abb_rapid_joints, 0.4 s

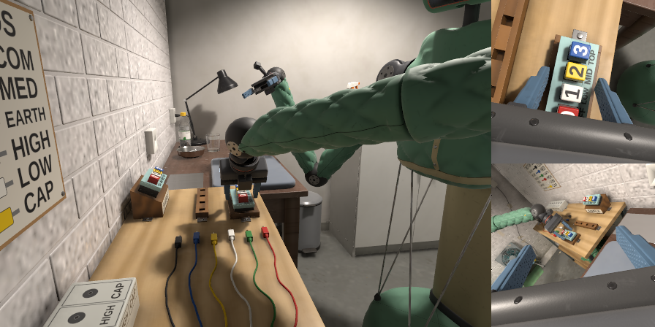R joints 19 29 34 131 -89 92 6, 583 -422 301, 64 73 -23, 63 -68 -38, 110. L joints 92 39 -104 101 -65 50 -47, 764 17 41, -8 -58 -81, -99 13 0, 63. Torso joints 571. Base. Camera 947 765 320, -25 -94 -25, -97 26 -2
T_ROB_R: MoveAbsJ [18.9,29.1,34.2,131.4,-89.5,91.9,6.1], vmax, fine, tool0;
T_ROB_R: g_MoveTo 110.0;
T_ROB_L: MoveAbsJ [92.3,38.6,-104.4,101.2,-65.0,49.6,-47.4], vmax, fine, tool0;
T_ROB_L: g_MoveTo 62.9;
Set_torso [571.1];
Set_base [0.0,0.0,0.0];

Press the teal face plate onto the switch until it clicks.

T_ROB_L: MoveAbsJ [96.0,40.2,-103.7,104.5,-65.9,49.6,-40.3], vmax, fine, tool0;
T_ROB_L: g_MoveTo 102.9;
